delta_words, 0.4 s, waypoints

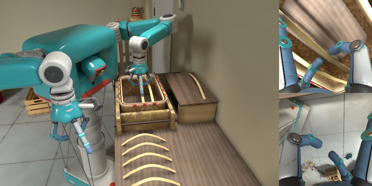R -207 400 461, -1 100 1, -72 0 -69, 21, tips 0 -17 111, 94 0 111, 0 17 111, -94 0 111. L -12 484 931, 0 100 -1, -99 0 -11, 20, tips 0 17 111, 90 0 114, 0 -17 111, -89 0 115. Base. Camera 628, -2 49 87, 100 3 0

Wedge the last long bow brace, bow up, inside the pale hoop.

R open 1t500499501i503500497m500500501r497500497 L right 1 up 12 open 1t500501500i508500494m500499500r492500494 B500500500
